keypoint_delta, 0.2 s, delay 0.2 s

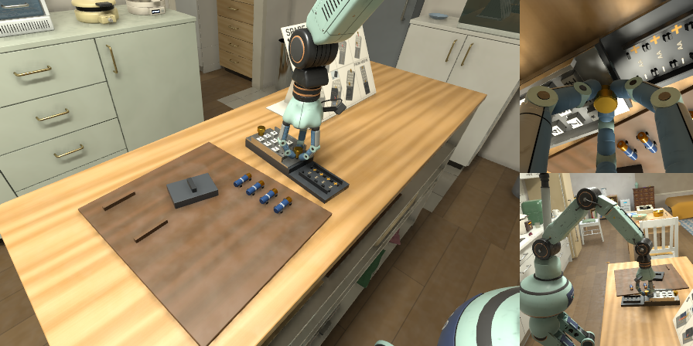R 112 420 600, 0 100 -1, -29 -1 -96, 11, tips 0 -15 145, 12 6 145, -11 6 145. Base. Camera 467, 3 63 78, 100 -4 0

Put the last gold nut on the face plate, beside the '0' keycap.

R500503500499500496501500504t500499500i501500500m500500500 B500500500
